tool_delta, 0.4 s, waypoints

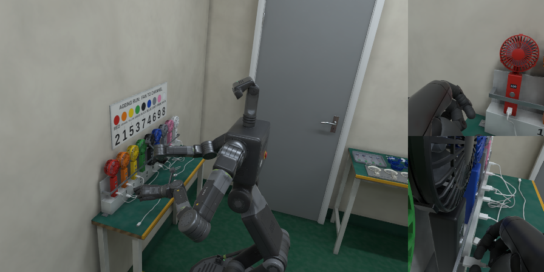R -259 933 1739, -43 87 23, 43 -2 90, 1, tips 17 35 106, 19 57 109, 7 45 63, -10 43 56, -22 42 51. L -257 862 1284, -50 67 55, 86 34 38, 12, tips 18 -28 107, 17 -66 108, 6 -44 74, -10 -40 66, -22 -39 60. Base. Camera 1023, 3 38 92, 100 -7 0

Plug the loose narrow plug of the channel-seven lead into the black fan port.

R508499502503503509499t504519489i504481486m500500500r500500500l500500500 L500500500500500500500t500500500i500500500m500500500r500500500l500500499 B500500500
